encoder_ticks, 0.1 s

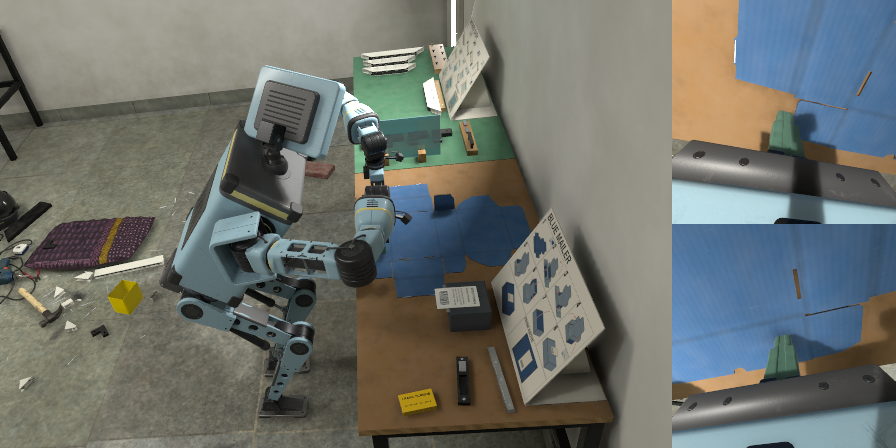R joints 136 30 -96 114 -83 86 -96, 460 -90 25, 0 0 -100, -1 -100 0, 0. L joints 146 48 -107 120 99 -81 70, 463 203 29, 0 0 -100, -1 -100 0, 0. Torso joints 232. Base. Camera 488 -1554 1326, -9 78 -63, 99 1 -12
3599,2386,958,3340,1102,3022,951,0,3710,2592,831,3417,3176,1126,2839,0,232,0,0,2048

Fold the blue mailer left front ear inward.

3578,2387,941,3342,1075,3003,952,0,3686,2585,821,3417,3150,1147,2849,0,233,0,0,2048
